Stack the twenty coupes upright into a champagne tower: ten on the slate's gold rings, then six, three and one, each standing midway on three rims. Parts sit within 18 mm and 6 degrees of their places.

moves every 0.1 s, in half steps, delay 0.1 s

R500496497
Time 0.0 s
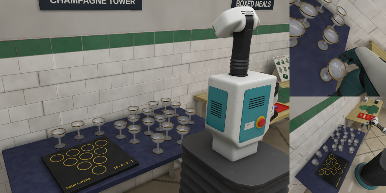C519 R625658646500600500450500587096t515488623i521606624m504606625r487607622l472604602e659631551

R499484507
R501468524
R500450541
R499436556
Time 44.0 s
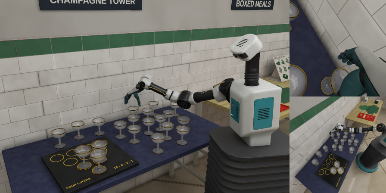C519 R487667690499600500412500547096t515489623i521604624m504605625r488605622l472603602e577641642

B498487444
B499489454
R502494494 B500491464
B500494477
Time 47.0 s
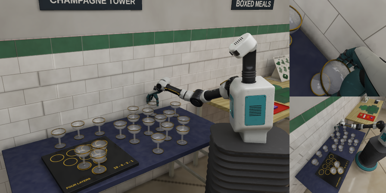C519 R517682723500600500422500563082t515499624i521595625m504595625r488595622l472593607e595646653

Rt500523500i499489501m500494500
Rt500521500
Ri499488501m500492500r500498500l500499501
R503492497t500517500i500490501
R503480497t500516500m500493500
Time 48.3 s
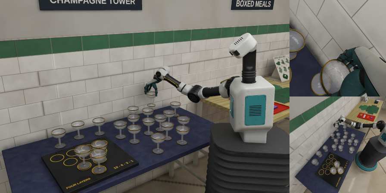C519 R512656716499600500414500551080t515500624i521595625m504595625r487592622l472591609e588636654

R458460431500466500500t500519500i500490501m501494500r500498500
R462482436500470500500t500520500m501493500
R469492447500476500500
R485496467500486500500t500518500i499490501
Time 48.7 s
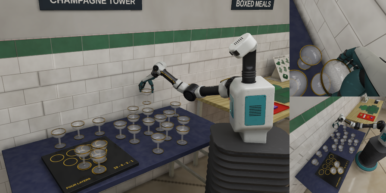C519 R503650703500600500404500529079t515501624i521595625m504595625r487591622l472591609e581634649

R496496486
hold
hold
Rt500517500i499491501 B500500501
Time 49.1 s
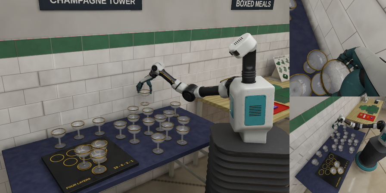C519 R501650700500600500403500525079t515501624i521595625m504595625r487591622l472591609e581634649

B503503507
B508507520
Rt500516500m500494500r501498500 B514513535
B520518548
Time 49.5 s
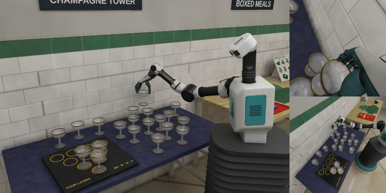C519 R494650694499600500402499522079t515501624i521595625m504595625r487591622l472591609e571634643

Ri499492501 B524522559
Rt500515501 B526524566
B528527572
Rt500514501 B529527573
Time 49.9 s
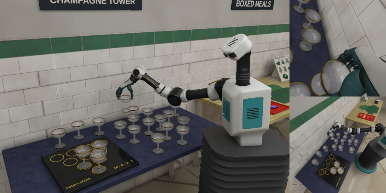C519 R457650655500600500400500503079t515500624i521595626m504595625r488591622l472591609e542634619

Rt501516500 B529527572
Rt501519500i499490501m500493500 B526525567
Rt501520500 B523523560
Rt500519500 B520519551
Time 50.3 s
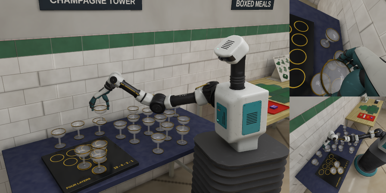C519 R425650604500600500402500482079t515501624i521595626m504595625r488591622l472591609e517635588

Rt500518500 B515513538
B510508525
Rt499517500i499491501m501494500
Rt499516500
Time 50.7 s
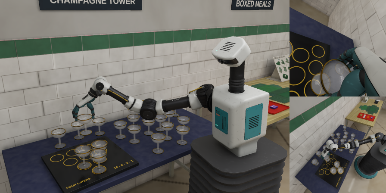C519 R414650578500600500404500472079t515501624i521595626m504595625r488591622l472591609e509634575

hold
hold
R502496491i499492501
hold
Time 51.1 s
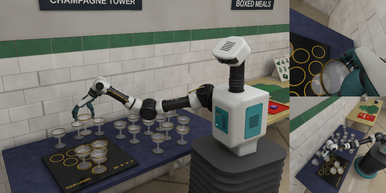C519 R415650580500600500404500473079t515501624i521595626m504595625r488591622l472591609e509634575

Rt500515501
hold
hold
Rt500517500m500494500
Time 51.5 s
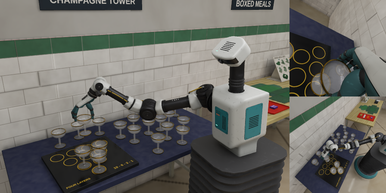C519 R414650579500600500404500473080t515500624i521595626m504595625r488591622l472591609e509634575

Rt500520500i499490501m500493500
R505502491500498500500t500521500i499489501r500497500
R507514482500496500500t500520500
R509528469500492500500
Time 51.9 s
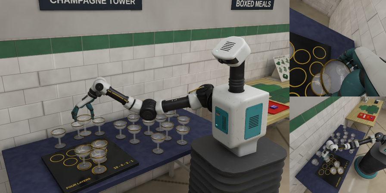C519 R415652577500600500404500471079t515501624i521595626m504595625r487591622l472591609e509636575

R510540459500488500500t500519500i499490501
R512550450500486500500
R511558445500484500500
R512558450499486502500
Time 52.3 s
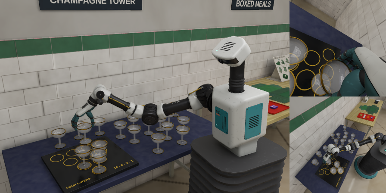C519 R416663568500600500407500462079t515501624i521595626m504595625r487591622l472591609e512643572

R511558460500490500500
R509550473500492500500
R505542484
R505528494
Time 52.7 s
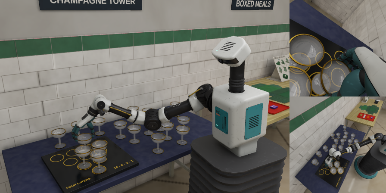C519 R417675561500600500410500456079t515501624i521595626m504595625r487591622l472591609e515649570

R504516498
R504506498t500509500i500495500m500497500r500499500
Rt500501500i500499500m500499500r500500501
Rt500498500i500502500m500502500r500502500l500502499
